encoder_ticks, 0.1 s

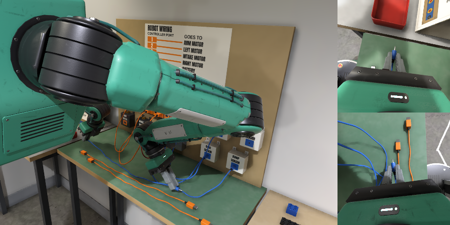R joints 69 23 -114 103 -124 100 -7, 453 -172 843, 9 -57 -82, -99 -15 -1, 11. L joints 70 47 -114 107 -129 92 -16, 461 365 842, 0 57 -82, 100 1 0, 11. Torso joints 759. Base. Camera -146 -589 1385, 75 57 -35, 62 -79 5
2835,2307,752,3224,642,3190,1973,11,2848,2587,749,3263,584,3096,1866,11,759,0,0,2048

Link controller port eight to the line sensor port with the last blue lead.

2865,2323,735,3281,623,3193,1934,0,2879,2584,728,3317,555,3110,1835,0,761,0,0,2048
